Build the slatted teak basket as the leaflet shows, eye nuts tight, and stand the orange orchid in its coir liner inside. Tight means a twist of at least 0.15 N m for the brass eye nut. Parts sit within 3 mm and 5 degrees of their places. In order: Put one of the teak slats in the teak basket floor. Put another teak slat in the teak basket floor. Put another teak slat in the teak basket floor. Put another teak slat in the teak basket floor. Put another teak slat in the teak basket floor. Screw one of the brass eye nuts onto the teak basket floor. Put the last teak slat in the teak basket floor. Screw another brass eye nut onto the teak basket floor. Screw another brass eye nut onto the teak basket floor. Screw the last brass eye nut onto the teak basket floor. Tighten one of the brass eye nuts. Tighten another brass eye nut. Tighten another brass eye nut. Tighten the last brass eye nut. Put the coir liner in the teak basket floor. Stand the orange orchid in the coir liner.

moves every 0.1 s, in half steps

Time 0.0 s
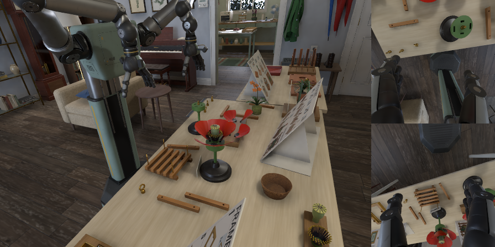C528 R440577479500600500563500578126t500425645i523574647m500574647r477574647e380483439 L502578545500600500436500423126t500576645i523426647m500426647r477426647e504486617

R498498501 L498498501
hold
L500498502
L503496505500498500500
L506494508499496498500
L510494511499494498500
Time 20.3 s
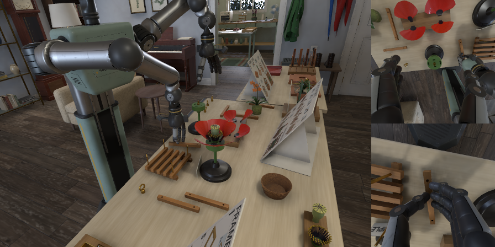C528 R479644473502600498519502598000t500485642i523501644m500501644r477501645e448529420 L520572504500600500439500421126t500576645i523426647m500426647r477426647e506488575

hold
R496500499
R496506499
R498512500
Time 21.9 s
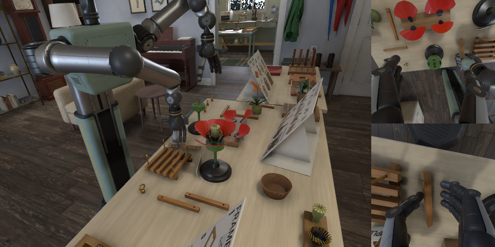C528 R479647473502600498519502598034t500471646i523523646m500523647r477523646e448535419 L520573504500600500439500421126t500576645i523426647m500426647r477426647e506488575

Rt500501500
Rt500504499
R496496499t500505499
R498494500
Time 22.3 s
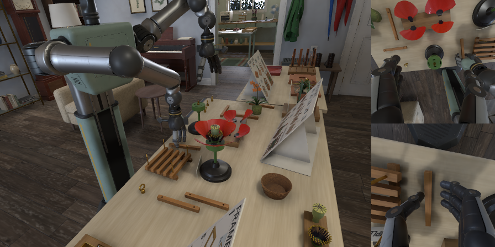C528 R479647473502600498519502598032t500473645i523523646m500523647r477523646e448535419 L520572504500600500439500421126t500576645i523426647m500426647r477426647e506488575

R498490500
R498484500
R498478500
R498472500
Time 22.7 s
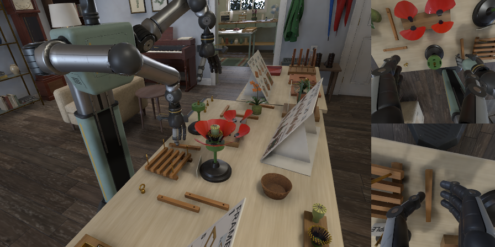C528 R479643473502600498519502598031t500475645i523523646m500523647r477523646e448533418 L520572504500600500439500421126t500576645i523426647m500426647r477426647e506488575

R496468499
R496470499
R498476500
R498484501
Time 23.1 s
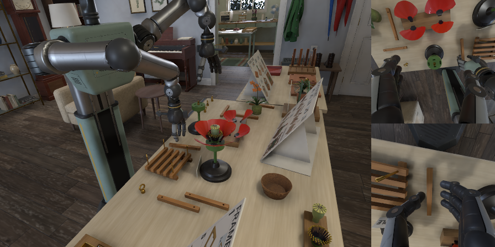C528 R479638473502600498519502598031t500475645i523523646m500523647r477523646e447529417 L520572504500600500439500421126t500576645i523426647m500426647r477426647e506488575

R498490501
hold
hold
hold
R496484499
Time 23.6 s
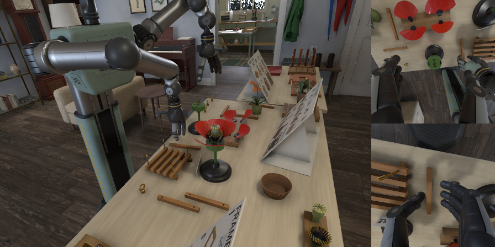C528 R479637473501600498519501598031t500475645i523523646m500523647r477523646e447528417 L520572504500600500439500421126t500576645i523426647m500426647r477426647e506488575

R492472498500504500500
R481486495502514500500
R469508493503520503500
R475522494501516502500
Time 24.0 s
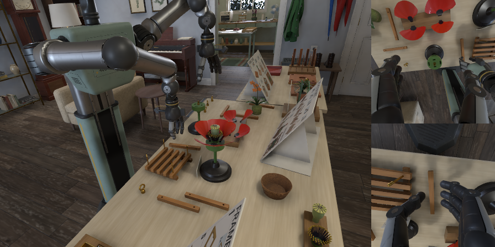C528 R476635472500600499527501596031t500475645i523523646m500523647r477523646e446528414 L520572504500600500439500421126t500576645i523426647m500426647r477426647e506488575

R488522497
R496514501
hold
hold
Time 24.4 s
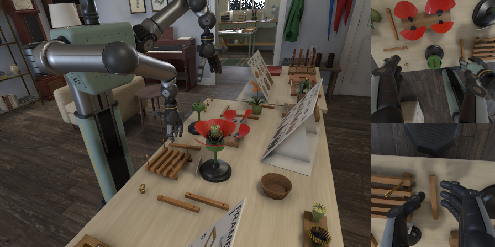C528 R475639472500600499530501595031t500475645i523523646m500523647r477523646e446531414 L520573504500600500439500421126t500576645i523426647m500426647r477426647e506488575

hold
R499504498
R499514498
R498526500
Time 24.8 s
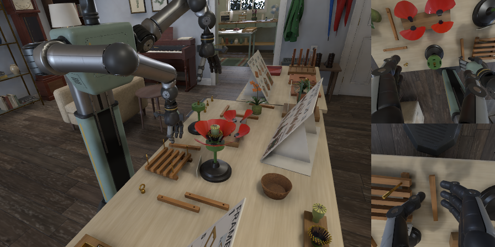C528 R475641472500600499530501595031t500475645i523523646m500523647r477523646e446532414 L520572504500600500439500421126t500576645i523426647m500426647r477426647e506488575

R498536501e505520512
R498536501
R498530500t500502500i500499500m500498500r500499500
R498520500t500505500i500496500m500495500r500495500
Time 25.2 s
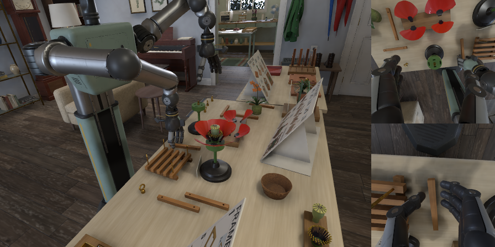C528 R475648472500600499530501595029t500475645i523523646m500522647r477523646e447536416 L520572504500600500439500421126t500576645i523426647m500426647r477426647e506488575

R498512500t500505500
R498504500t500505500i500496500m500495500
Rt500505500i500496500m500495500r500495500
Rt500505500i500496500m500495500r500495500
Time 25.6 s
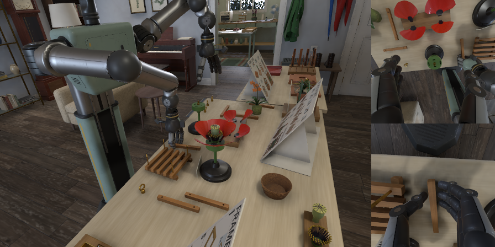C528 R475649472500600499530501595018t500480645i523518646m500516647r477517646e447537416 L520572504500600500439500421126t500576645i523426647m500426647r477426647e506488575

Rt500505500i500496500m500495500
R498500500t500505500i500496500m500495500r500495500
Rt500505500i500496500m500495500r500495500
Rt500501500i500496500m500499500r500495500
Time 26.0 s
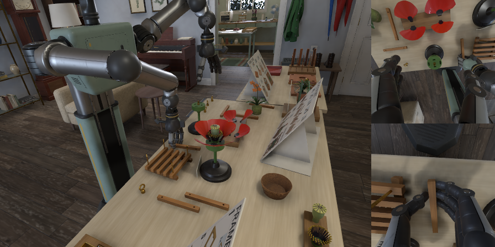C528 R475649472500600499530501595012t500483646i523514647m500513647r477513647e447537416 L520572504500600500439500421126t500576645i523426647m500426647r477426647e506488575

Ri500495500m500500499r500501500
Rt500504498i500499500m500497499r500498499
Rt500510496i500497499m500494498r500496498
Rt500516493i500495497m500491497r500492497
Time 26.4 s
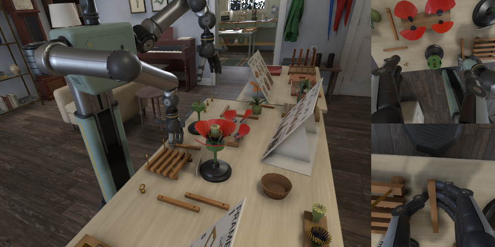C528 R475649472500600499530501595011t500484645i523513647m500512647r477512647e447537416 L520573504500600500439500421126t500576645i523426647m500426647r477426647e506488575

Rt500517493i500493497m500491497r500491497
R498498500 L497498497t500498500i500502500m500502500r500502500
R498486500m500491497 L490498489495500503500t500495500i500505500m500505500r500505500
R498466500 L481500475490500506500t500491500i500508500m500508500r500508500
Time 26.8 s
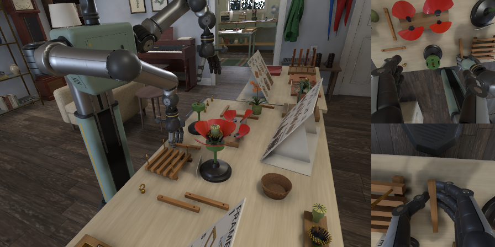C528 R475647472500600499530501595010t500485645i523513646m500512647r477512647e447537416 L519573502498600498439497421125t500572645i523430647m500430647r477430647e506489575

R499436496507504497500t500515494 L466504453483500512500t500490500i500510500m500510500r500510500
R496412489515506495500 L453506431475500519500t500490500i500511500m500511500r500511500
R483398469528512488500e434450388 L443506412470500524500t500492500i500511500m500511500r500511500
R467396455539518484500e396456356 L440506406467498525500t500493500i500511500m500511500r500511500e527550498
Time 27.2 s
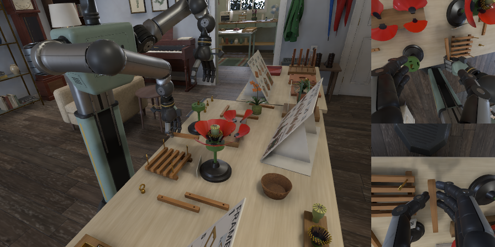C528 R473629468507599514536485592010t500485645i523513646m500512647r477512647e439528402 L509574487484597480441474424102t500562646i523442647m500442647r477442647e509493575

R459402447545520482500e365468351 L440508406467498525500t500494500i500511500m500511500r500511500e527554498
R457412449546518480500e345490365 L443510412467498525500t500494500i500511500m500511500r500511500e521546497
R458416453544518478500e330508386 L446510417468500523500t500493500i500511500m500511500r500511500
R462418452542520477500 L445510419468500523500t500492499i500511500m500511500r500511500
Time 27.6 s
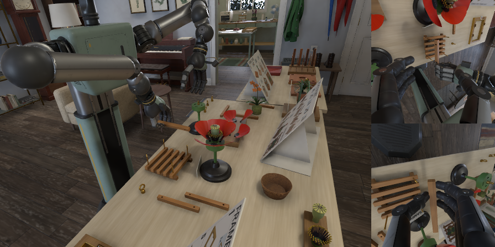C528 R465609457525587542543450575010t500485645i523513646m500512647r477512647e407524372 L497576467468585459448448433083t500555646i523455647m500455647r477455647e514502573

R466424453539518476500 L444516417468498523500t500491499i500512500m500512500r500512500
R471434458534516477500 L442526414470498522500t500490500i500512500m500512500r500512500
R479452468526510484500 L448534426478498515500t500490500i500512500m500512500r500512500
R487468478517506490500 L458540443t500490500i500512500m500512500r500512500e521524445
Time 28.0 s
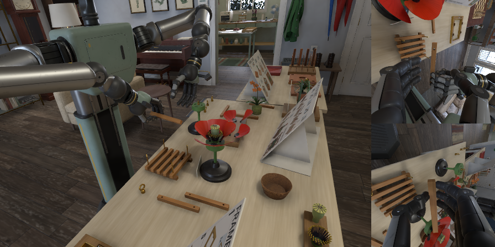C528 R460596449542571557542429557010t500485645i523513646m500512647r477512647e373529363 L485582450458572445456431443059t500545645i523469647m500469647r477469647e519511566

R494484490510504494500 L474536463495500503500t500490500i500505500m500505500r500505500e515510454
L484526480t500490500i500506500m500506500r500506500
R498498501 L490514491t500489500i500504500m500504500r500504500
L494504499t500488500
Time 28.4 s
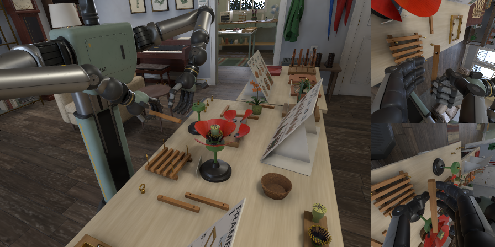C528 R460595448544568558541427554010t500485645i523513646m500512647r477512647e368530362 L482587446457571444457430444041t500534645i523475647m500475647r477475647e521513559

Lt500497500
Lt500493498i500505499m500505499r500505499
Lt500498500i500501500m500501500r500501500
Lt500494500
Lt500499500
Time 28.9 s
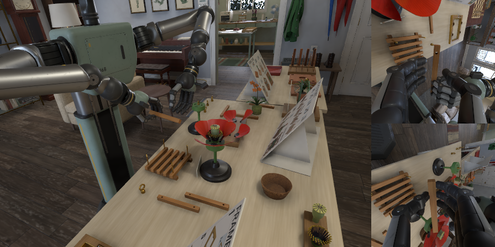C528 R460595448544568558541427554010t500485645i523513646m500512647r477512647e367530362 L482587446457571444457429444032t500528645i523478647m500478647r477478647e521513559

Lt500492498i500503499m500503499r500503499
Lt500498500i500499500m500499500r500499500
R499500504 L500498502
hold
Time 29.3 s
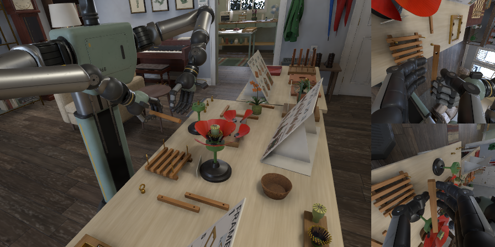C528 R460595449544568558541427554010t500485645i523513646m500512647r477512647e368530362 L482587446457571444457429444029t500525645i523478647m500478647r477478647e521513559

hold
hold
Ri500492497r500491496 L488500497
L480504491
L477512486
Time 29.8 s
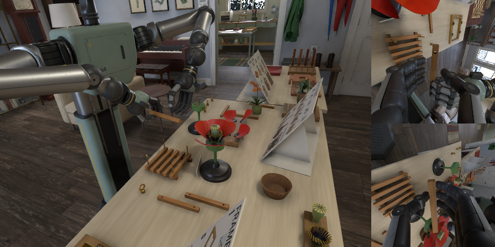C528 R460595449544568558541427554010t500485645i523513646m500512647r477512647e368530362 L480587445457571444457430444030t500525645i523477647m500477647r477477647e522513557

L479518483
L485518484
L487518487t500498500i500502500m500502500r500502500
L492512492t500495500i500505500m500505500r500505500
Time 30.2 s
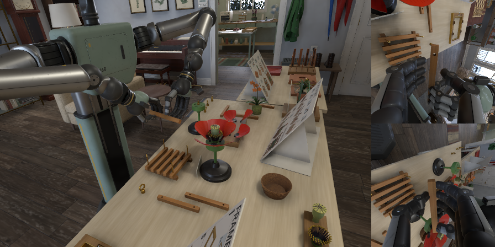C528 R460595449544568558541427554010t500485645i523513646m500512647r477512646e368530362 L477592441457571444457430444030t500525645i523477647m500477647r477477647e523515552

L493506496
Lt500495500i500505500m500505500r500505500
L498500501t500495500i500505500m500505500r500505500
Lt500495500i500505500m500505500r500505500
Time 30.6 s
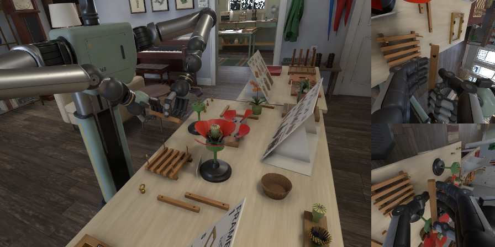C528 R460595449544568558541427554010t500485645i523513646m500512647r477512646e368530362 L476593440457571444457430444019t500519645i523483647m500483647r477483647e523516551

Lt500495500i500505500m500505500r500505500
Lt500495500i500505500m500505500r500505500
Lt500499500i500505500m500506500r500501500
Lt500497499i500502499m500502499r500502499
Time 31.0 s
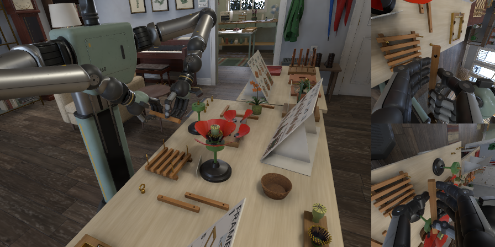C528 R460595449544568558541427554010t500485645i523513646m500512647r477511646e368530362 L476593440457571444457430444012t500517646i523488647m500487648r477486647e523516551

Lt500491496i500504498m500504498r500505498
Lt500485494i500506497m500506497r500507497
Lt500484493i500507497m500507497r500508497
Rt500514495 Lm500508497r500508497
Li500508497
Rt500511496i500494497m500493497r500493497
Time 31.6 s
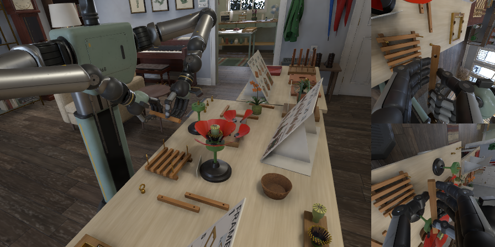C528 R460595449544568558541427554010t500484645i523513646m500512647r477512646e368530362 L476593440457571444457430444010t500515645i523488647m500487647r477487647e523516551

Rt500504499i500498499m500498499r500498499
Rt500500499i500501500m500501500r500501500
Rt500499500
Ri500501500m500501500r500501500
Rt500499500i500501500
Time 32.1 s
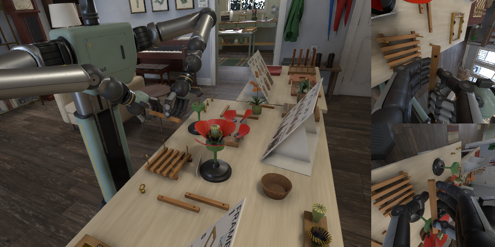C528 R460595449544568558541427554013t500483645i523514647m500514647r477514647e368530362 L476593440457571444457430444010t500515645i523488647m500487647r477487647e523516551

Rt500497500i500503500m500503500r500503500
Rt500493500i500506500m500508500r500507500
Rt500491500i500508500m500509500r500509500
Rt500494500
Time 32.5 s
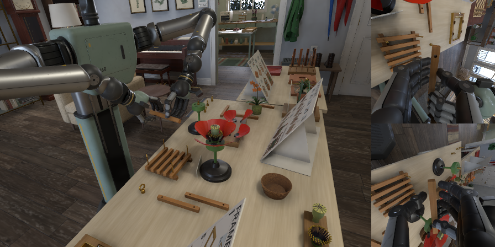C528 R460595449544568558541427554027t500477645i523520647m500521647r477520647e368530362 L476593440457571444457430444010t500515645i523488647m500487647r477487647e523516551

Rt500497500
hold
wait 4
R498498500
R493490494
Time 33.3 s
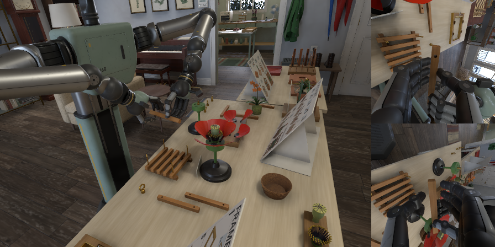C528 R460595448544568558541427554031t500475645i523523647m500523647r477523647e368530362 L476593440457571444457430444010t500515645i523488647m500487647r477487647e523516551

R488482489
R478470478
R474464471
R480474481
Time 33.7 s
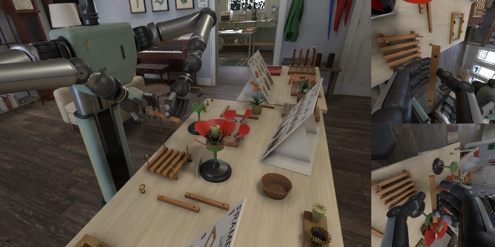C528 R456589444544568558541427554031t500475645i523523647m500523647r477523647e360528363 L476593440457571444457429444010t500515645i523488647m500487647r477487647e523516551

R493490494
hold
hold
hold
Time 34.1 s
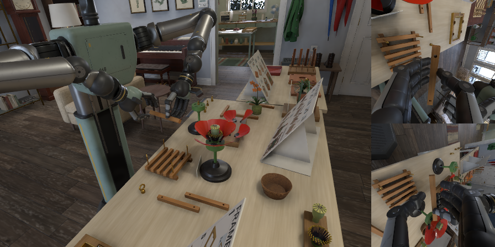C528 R456588443544568558541427554031t500475645i523523647m500523647r477523647e358528363 L476593440457571444457430444010t500515645i523488647m500487647r477487647e523516551

hold
R490488491 L495504495507498496500
R483476477498502501500 L491512486515496489500
R473466448495506505500 L483526467527494480500e488456392
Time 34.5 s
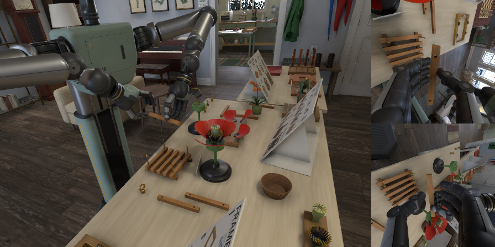C528 R454585439544569557543428555031t500475645i523523647m500523647r477523647e355527363 L475595438462577449455437437010t500515645i523488647m500487647r477487647e523514545

R467464422488512509500 L478536454537490472500e472446348
R468468400482518514500 L474544445545488465500e455468319
R472476391479524520500 L473552440550488463500e436502302
R479484390478526524500 L472558444549488466500e418528308
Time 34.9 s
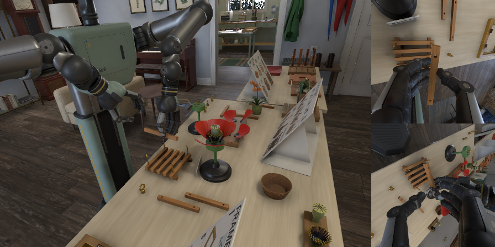C528 R447579417543581541558441556031t500475645i523523647m500523647r477523647e344523366 L471606426486596477449474418010t500515645i523488647m500487647r477487647e514507509

R482486393478526526500 L475562449546488470500e398536324
R485486392477528527500e520464501 L480564464537492476500e405540364
R483486389477528529500e529460499 L486562480520496484500
R482486387478530532500e537452501 L495550495508498492500
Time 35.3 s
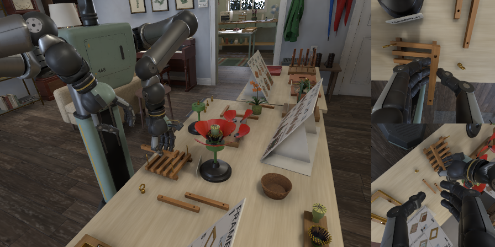C528 R443577391531593520579463549031t500475645i523523647m500523647r477523647e346516366 L467620419502600500452501412010t500515645i523488647m500487647r477487647e496515481

R484488387480530532500e541434508 L501532502502498499500
R484488385482528533500e548418515 L501516504
R482488387484528533500e557412522
R481490397487526530500e562416525
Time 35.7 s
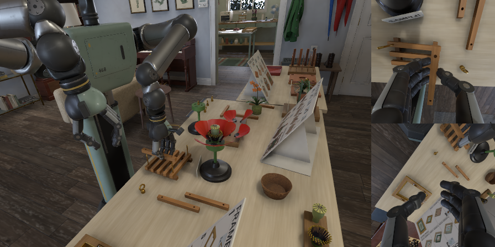C528 R438575366511599505594488533031t500475645i523523647m500523647r477523647e355501369 L468623419502600501453501412010t500515645i523488647m500487647r477487647e495518479

R484492412488522526500e562436523
R488494438491516519500e554460517 L499500504
R493494461495510513500e540474512
R496496483e523486507
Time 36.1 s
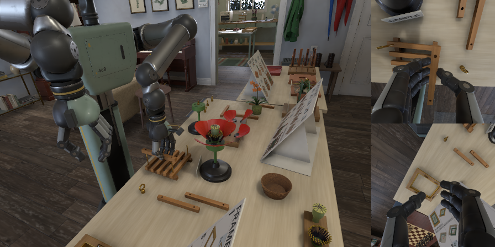C528 R436574353499600500597501524031t500475645i523523647m500523647r477523647e364491373 L468624419502600500453501412010t500515645i523488647m500487647r477487647e495518478

R497498495498502501500
hold
hold
hold
hold
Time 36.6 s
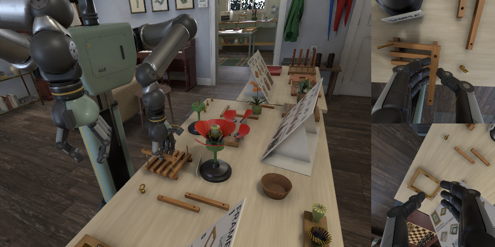C528 R436574353499600499597501523031t500475645i523523647m500523647r477523647e365490373 L467624419502600500453501412010t500515645i523488647m500487647r477487647e495518479

R501498504
L501498502
hold
hold
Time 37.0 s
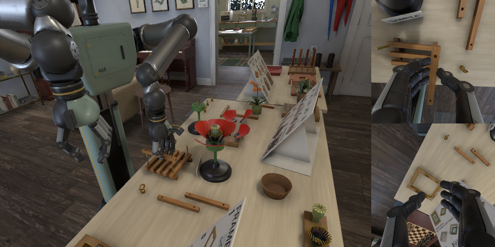C528 R436574353499600499597501523031t500475645i523523647m500523647r477523647e365490373 L468624419502600500453501412010t500515645i523488647m500487647r477487647e495518479

L499502504
L497508503
R501498504 L497510503
L498508501
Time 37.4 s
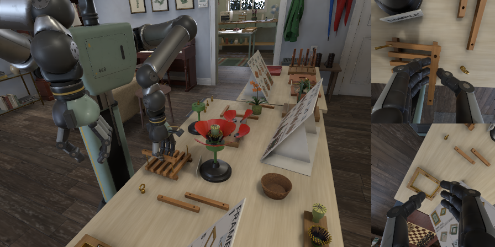C528 R436574353499600499597501523031t500475645i523523647m500523647r477523647e365490373 L467625419502600500453501412010t500515645i523488647m500487647r477487647e495519478

L500508502
L499508504
hold
L499506504502500500500
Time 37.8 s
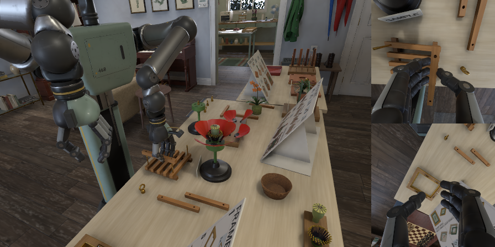C528 R436574353499600499597501523031t500475645i523523647m500523647r477523647e365490373 L467626419502600500453501412010t500515644i523488647m500487647r477487647e495520478

R500498502 Lm500509496
hold
hold
L499500504
L497494503502500499500
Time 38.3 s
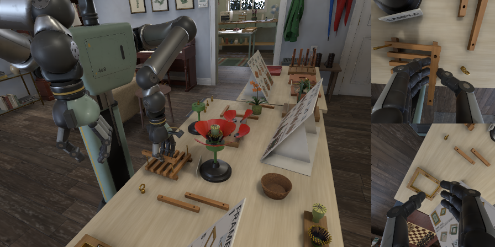C528 R436574353499600499597501523031t500475645i523523647m500523647r477523647e365490373 L467626419502600501453502412010t500515644i523488646m500488646r477487647e494520478

L497494503
hold
L499500504
L501504504
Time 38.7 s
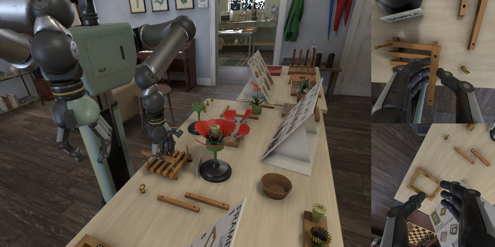C528 R436574353499600499597501523031t500475645i523523647m500523647r477523647e365490373 L467625419502600502453503412010t500515644i523488646m500488646r477487647e494520477

L501508504
L500508502
hold
hold
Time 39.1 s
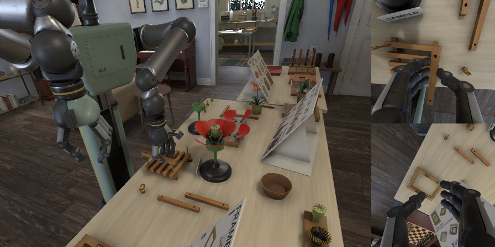C528 R436574353499600499597501523031t500475645i523523647m500523647r477523647e365490373 L467627419502600502453503412010t500515644i523488646m500488646r477487647e493521477

hold
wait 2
L499504504
L499510504
L500520502
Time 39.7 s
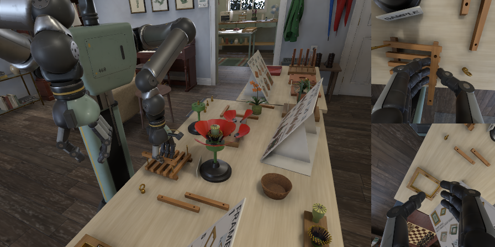C528 R436574353499600499597501523031t500475645i523523647m500523647r477523647e365490373 L467628419502600502453503412010t500515644i523488646m500488646r477487647e493522477

L500528502
L499534504
L499536504
L499530504
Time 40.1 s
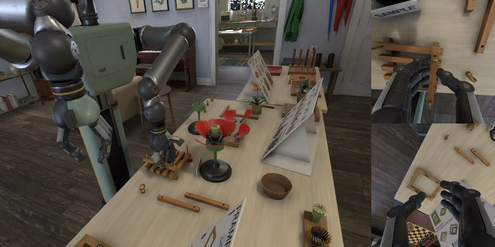C528 R436574353499600499597501523031t500475645i523523647m500523647r477523647e365490373 L467636419502600502453503412010t500515644i523488646m500488646r477487647e493526476

L500522502
L500516502
L499510504
hold
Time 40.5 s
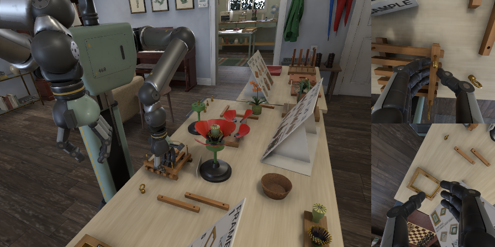C528 R436574353499600499597501523031t500475645i523523647m500523647r477523647e365490373 L467640419502600502453503412010t500515644i523488646m500488646r477487647e492529475

hold
L500498502t500490496i500506498m500506498r500506498
Lt500497499i500502499m500502499r500502499
Lt500501500i500499500m500499500r500499500
hold
L500498502t500501500i500499500m500499500r500499500
Li500499500m500499500r500499500
Lt500503500i500497500m500497500r500497500
Lt500507500i500492500m500493500r500493500
